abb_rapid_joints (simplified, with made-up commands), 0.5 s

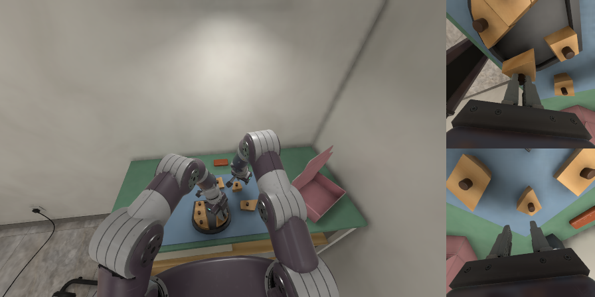R joints -8 61 -7 101 128 -18 -83, 547 -177 111, 25 -21 -94, 65 76 0, 40. L joints -26 34 45 76 35 35 -136, 365 -43 96, -23 -25 -94, 74 -67 0, 14. Torso joints 809. Base. Camera 25 -9 869, 72 -8 -69, -11 -99 0
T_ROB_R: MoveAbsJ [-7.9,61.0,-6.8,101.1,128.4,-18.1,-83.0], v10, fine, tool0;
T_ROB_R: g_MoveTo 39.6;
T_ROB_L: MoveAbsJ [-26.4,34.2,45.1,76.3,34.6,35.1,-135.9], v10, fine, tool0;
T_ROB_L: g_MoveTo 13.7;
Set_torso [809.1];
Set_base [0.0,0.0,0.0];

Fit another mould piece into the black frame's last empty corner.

T_ROB_R: MoveAbsJ [-7.9,61.0,-6.8,101.1,128.4,-18.1,-83.1], v10, fine, tool0;
T_ROB_L: MoveAbsJ [-26.4,35.6,45.8,75.3,35.6,33.7,-137.2], v20, fine, tool0;
T_ROB_L: g_MoveTo 0.0;
Set_base [-0.1,-0.1,0.0];
